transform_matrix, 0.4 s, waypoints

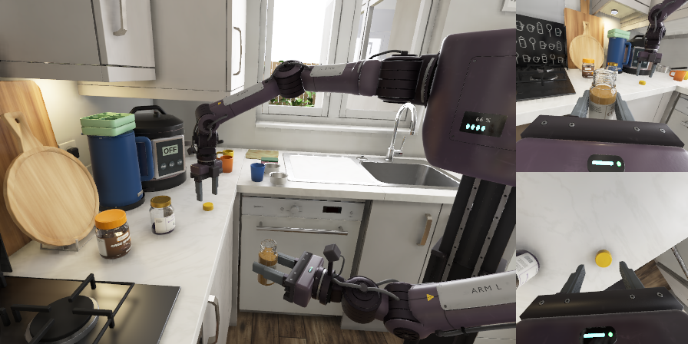R 315 -719 60, 0 0 -100, -98 -19 -1, 64. L 438 -302 84, 31 -95 0, -95 -31 0, 42. Camera 801 42 477, -65 -68 -34, -73 68 4
right matrix: 0.190 -0.982 0.005 0.315 -0.982 -0.190 0.002 -0.719 -0.001 -0.005 -1.000 0.060; gripper: 0.064
left matrix: 0.000 -0.950 0.313 0.438 0.003 -0.313 -0.950 -0.302 1.000 0.001 0.003 0.084; gripper: 0.042

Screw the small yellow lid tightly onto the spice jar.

right matrix: 0.188 -0.982 0.005 0.314 -0.982 -0.188 -0.004 -0.722 0.005 -0.004 -1.000 0.060
left matrix: -0.002 -0.948 0.319 0.438 -0.001 -0.319 -0.948 -0.301 1.000 -0.002 0.000 0.084; gripper: 0.032
